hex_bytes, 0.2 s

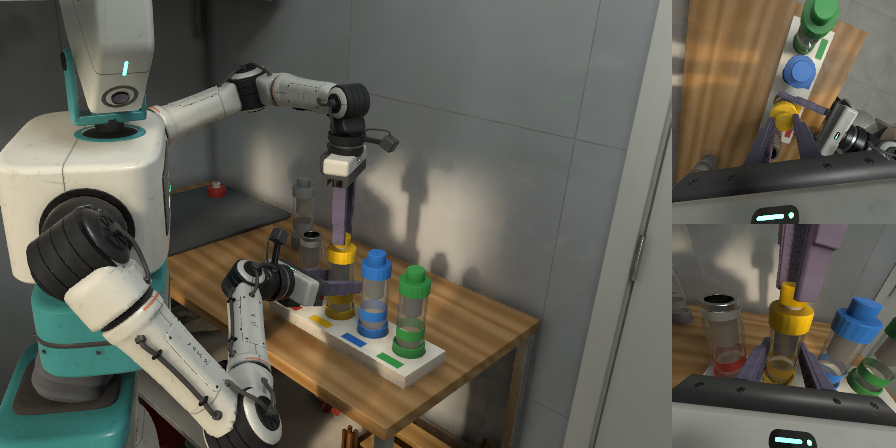R 40 600 1147, 70 31 65, 68 0 -73, 50. L 30 494 1139, -1 100 0, -30 0 -95, 33. Camera 1547, 1 38 92, 100 -4 0

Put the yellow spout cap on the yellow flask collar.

800800800800800800B3C8007FD82E800800800D64
